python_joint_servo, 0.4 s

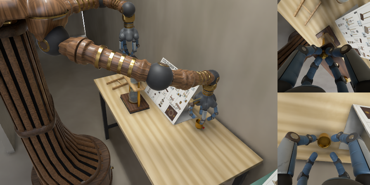R joints 43 79 -107 63 88 -69 -33, 806 -410 810, 0 1 -100, 59 81 1, 68, tips 0 -44 179, 44 0 179, 0 43 179, -43 0 179. L joints 36 89 -87 125 91 -93 -81, 524 59 1073, 0 0 -100, 98 18 0, 20, tips 0 21 177, 21 0 177, 0 -19 177, -19 0 176. Torso joints 364. Base. Camera 91 -1104 1642, 32 75 -58, 92 -39 0
right.servo_j([0.758, 1.374, -1.870, 1.091, 1.529, -1.208, -0.571])
right.gripper.move(0.068)
right.move_thumb(0.000, -0.044, 0.179)
right.move_index(0.044, 0.000, 0.179)
right.move_middle(0.000, 0.043, 0.179)
right.move_ring(-0.043, 0.000, 0.179)
left.servo_j([0.633, 1.558, -1.520, 2.179, 1.583, -1.619, -1.410])
left.gripper.move(0.020)
left.move_thumb(0.000, 0.021, 0.177)
left.move_index(0.021, 0.000, 0.177)
left.move_middle(0.000, -0.019, 0.177)
left.move_ring(-0.019, 0.000, 0.176)
torso.move(0.364)
base.move(0.000, 0.000, 0.000)

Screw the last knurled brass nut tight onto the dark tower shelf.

right.servo_j([0.755, 1.368, -1.872, 1.084, 1.527, -1.203, -0.574])
left.servo_j([0.632, 1.553, -1.523, 2.177, 1.578, -1.621, -2.159])
left.gripper.move(0.005)
left.move_thumb(0.000, 0.014, 0.173)
left.move_index(0.010, 0.001, 0.172)
left.move_middle(0.002, -0.010, 0.172)
left.move_ring(-0.011, 0.000, 0.172)
torso.move(0.368)
